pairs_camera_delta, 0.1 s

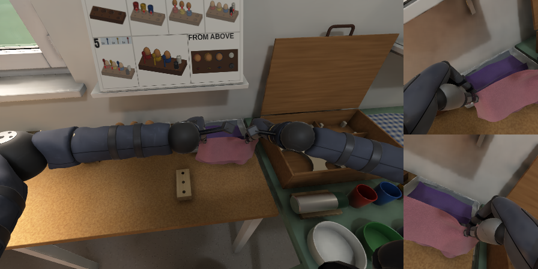R 166 20 638, -24 53 81, -1 -84 55, 0, tips 15 45 125, 16 58 127, 7 45 63, -10 43 56, -22 41 51. L 8 16 610, 22 51 83, 9 83 -54, 0, tips 16 -44 125, 17 -57 127, 6 -45 63, -10 -43 56, -22 -42 51. Base. Head -12 46. Camera 616, 0 -69 -72

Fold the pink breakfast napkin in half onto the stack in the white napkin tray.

R: position x=-4 y=+0 z=+9 rotation rx=+0.5 ry=+0.0 rz=-0.7 thumb thumb_x=+3 thumb_y=+24 thumb_z=-10 index index_x=+5 index_y=-26 index_z=-11 middle middle_x=+0 middle_y=-1 middle_z=+0 ring ring_x=+0 ring_y=-1 ring_z=+0 little little_x=+0 little_y=+0 little_z=+0 | L: position x=-5 y=+2 z=+12 rotation rx=+0.5 ry=+0.7 rz=-0.7 grip=+1 thumb thumb_x=+2 thumb_y=-26 thumb_z=-11 index index_x=+3 index_y=+26 index_z=-12 middle middle_x=+0 middle_y=+0 middle_z=+0 ring ring_x=+0 ring_y=+0 ring_z=+0 little little_x=+0 little_y=+0 little_z=+0
